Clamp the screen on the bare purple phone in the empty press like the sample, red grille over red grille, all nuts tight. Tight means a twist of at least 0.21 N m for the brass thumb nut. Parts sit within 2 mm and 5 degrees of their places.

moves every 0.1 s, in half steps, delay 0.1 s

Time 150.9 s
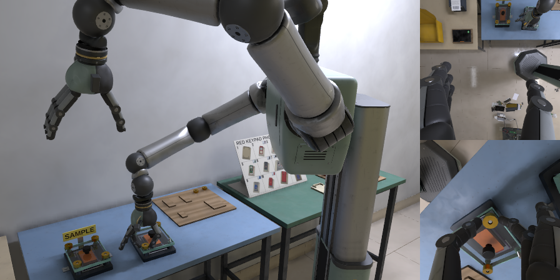C517 R443685535500600499400500502030t500476645i523583643m500523647r477579645e491591585 L434550437480597516586510550126t500576645i523426647m500426647r477426647e517491397

Ri500511493r500513493
R502496501500480500500i500514490m500500499r500514492e491488496
R501496503500440500500i500513490r500517489
R499496504500412500500i500509493
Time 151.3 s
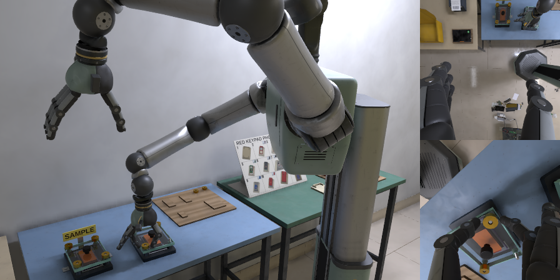C517 R442685534500600500400500490034t500474645i523593637m500525647r477590639e490590585 L434550437480597516586510550126t500576645i523426647m500426647r477426647e517491397

R501496503500404500500i500507494r500509493
R502496501500402500500r500505495
R502498501500402500500
R502498501500424500500t500503500i500502499m500497500r500502498
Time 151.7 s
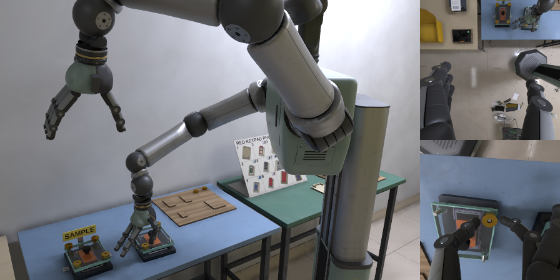C517 R442685535500600500431500427033t500474645i523601630m500525646r477600631e488586586 L434550437480597516586510550126t500576645i523426647m500426647r477426647e517491397

R502498501500462500500t500504500m500495500
Rt500504500
Rt500504500m500495500
Rt500500501m500499500
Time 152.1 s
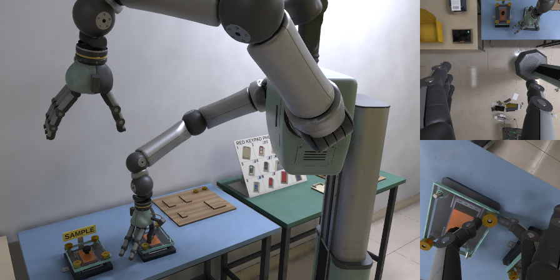C517 R442685535500600500452500412025t500478645i523603629m500520646r477599632e487584586 L434550437480597516586510550126t500576645i523426647m500426647r477426647e517491397

Rt500503499i500498501m500494498r500502498
Rt500506498i500496504m500490497r500499501
Rt500508497i500494505m500487496r500496504
Ri500494505r500494505
Rt500508498i500494505r500493505
Ri500494505r500494505
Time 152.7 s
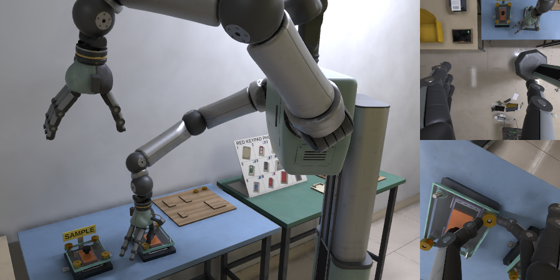C517 R442685535500600500452500412021t500479644i523596634m500518646r477595636e487584585 L434550437480597516586509550126t500576645i523426647m500426647r477426647e517491397

Ri500493505
Rm500488496r500496503
Rt500514495i500498501m500479491r500499500
Rt500523490i500498501m500467482r500502498
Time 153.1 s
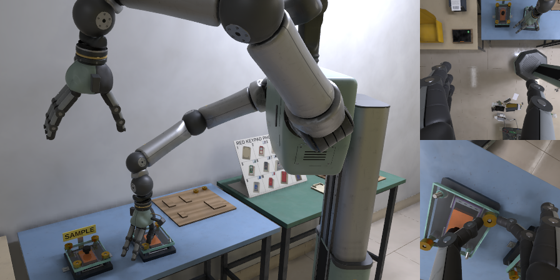C517 R442685535500600500452500412021t500479645i523589640m500518646r477588640e487584586 L434550437480597516586510550126t500576645i523426647m500426647r477426647e517491397

R502500501500502500500t500525488i500497502m500463479r500502499
R502502501500506500500t500526488i500495503m500463479
R504502501500508500500i500495503r500502498
R504504501500508500500m500463479
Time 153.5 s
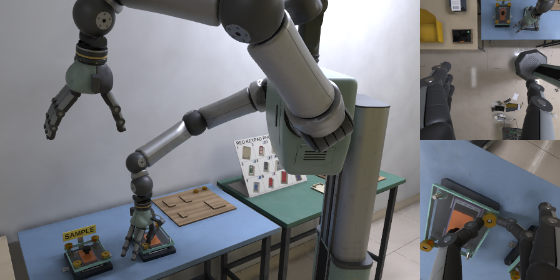C517 R442685535500600500449500414019t500480644i523586642m500517646r477589640e487584585 L434550437480597516586510550126t500576645i523426647m500426647r477426647e517491397

R504506501500514500500r500499500e498500493
R504506501500524500500i500498501r500495503
R504506501500528500500r500493504
R504506500500530500500
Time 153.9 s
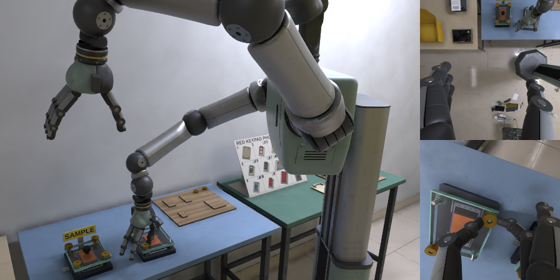C517 R442685535500600500439500421019t500480644i523583643m500517646r477586641e487584585 L434550437480597516586510550126t500576645i523426647m500426647r477426647e517491397

R504504500500532500500
R504504501500532500500
R504506501500532500500
R504504501500532500500i500498501r500498501
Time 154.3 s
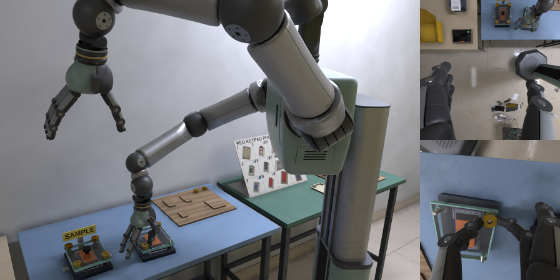C517 R442685535500600500424500435019t500480644i523583643m500518646r477581644e488586585 L434550437480597516586510550126t500576645i523426647m500426647r477426647e517491397

R504504501500526500500
hold
hold
hold
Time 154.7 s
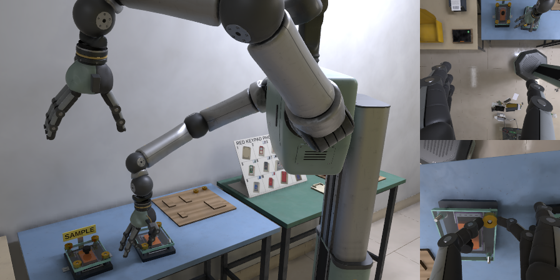C517 R442685535500600500416500445020t500480644i523581644m500518646r477580645e488587585 L434550437480597516586510550126t500576645i523426647m500426647r477426647e517491397

R506500500t500519492m500470486
R506496500501504498500t500507498m500489497
R506496502t500499500m500499500
R506496502500504500500m500500499
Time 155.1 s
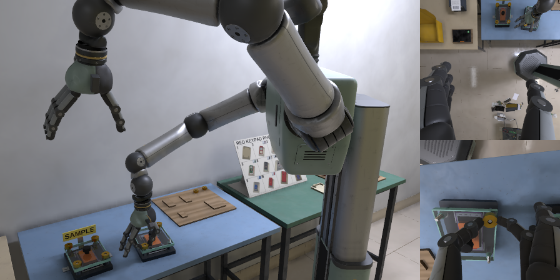C517 R442685535500600500416500446021t500480645i523581644m500519646r477580645e488587585 L434550437480597516586509550126t500576645i523426647m500426647r477426647e517491397

Rm500500499
Rt500499499
Rt500497500m500501500
Rt500494500i500507496m500503500r500508496
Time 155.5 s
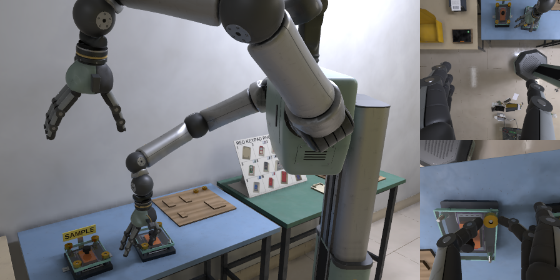C517 R442685535500600500415500447025t500478644i523581644m500521646r477580645e488587586 L434550437480597516586510550126t500576645i523426647m500426647r477426647e517491397

Ri500513492m500504500r500513492
Ri500513492m500504500r500513492
Ri500512492m500502500r500511492
Ri500510492r500511491
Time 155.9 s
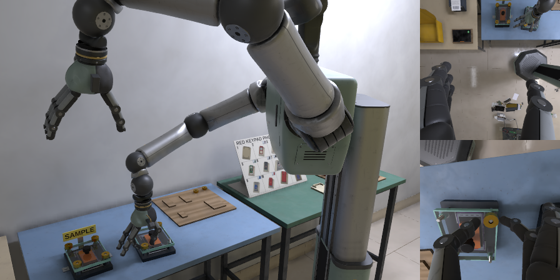C517 R442685535500600500415500447034t500473644i523593637m500525646r477592638e488587586 L434550437480597516586510550126t500576645i523426647m500426647r477426647e517491397

Ri500508493r500509493
Ri500504496r500507495
Ri500503498
hold
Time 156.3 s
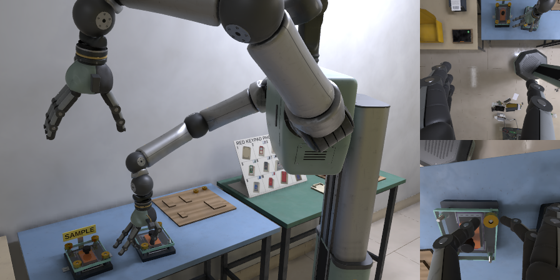C517 R442685535500600500415500447035t500473644i523598633m500526646r477602629e488587586 L434550437480597516586510550126t500576645i523426647m500426647r477426647e517491397

R502494501i500504496r500501499
R503472508i500503497e492480510
R507450520500498500500e490458531
R516452553500490500500e496446556
